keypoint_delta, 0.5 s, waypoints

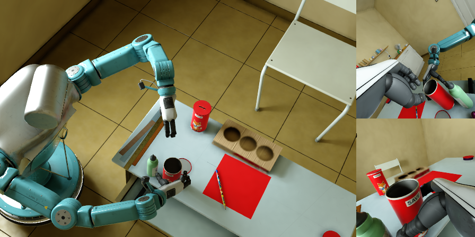R 89 1596 766, -5 57 82, 100 0 7, 92, tips 16 -7 124, 21 100 125, 4 100 126. L 64 1433 865, 7 96 -28, -24 28 93, 20, tips 15 -29 124, 21 -65 125, 4 -65 125. Camera 1669, 6 84 54, 100 -7 0

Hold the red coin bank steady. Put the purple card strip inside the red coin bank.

R457450432543500524549500469t500499500i500500500m500501500 L491481529502499494502497495t500499500i500499500m500500500
